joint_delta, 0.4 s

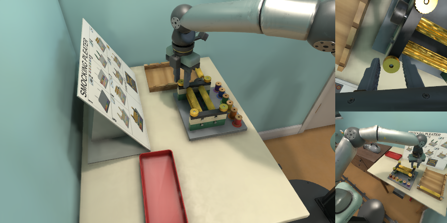R joints 9 55 -48 69 39 72 94, 571 -359 100, 0 0 -100, -51 86 0, 35. Torso joints 458. Camera 761 275 612, -15 -69 -71, -98 22 -1

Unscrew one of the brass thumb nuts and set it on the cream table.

R518484544500461486314465
